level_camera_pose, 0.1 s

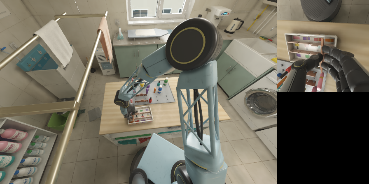R -60 778 338, 18 98 3, -97 19 -14, 0, tips 0 -11 175, 30 5 176, 0 12 179, -30 5 176. Base. Head 31 53. Camera 874, 0 80 60, 100 0 0
R485694334518598503403519486000t500500500i500500500m500500500r500500500 B500500500 E500500

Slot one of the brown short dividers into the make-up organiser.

R486695334518598502403518486000t500508497m500491497r500501500 E499500
